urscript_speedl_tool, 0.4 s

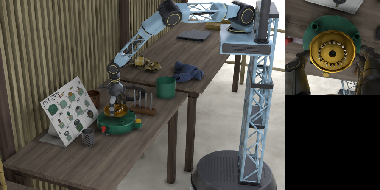R -169 1296 2510, 1 100 0, 24 0 97, 140, tips 0 -83 177, 30 94 176, 0 80 179, -30 95 176. Base. Camera 1420, 0 43 90, 100 0 0

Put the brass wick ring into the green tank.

speedl(in_tool([-0.006, -0.001, 0.017, 0.03, 0.03, 0.00]), a=5)
rq_move(45)
set_thumb([0.000, 0.000, 0.000])
set_index([0.000, 0.000, 0.000])
set_middle([0.000, 0.000, 0.000])
set_ring([0.000, 0.000, 0.000])
set_base([0.000, 0.000, 0.000])
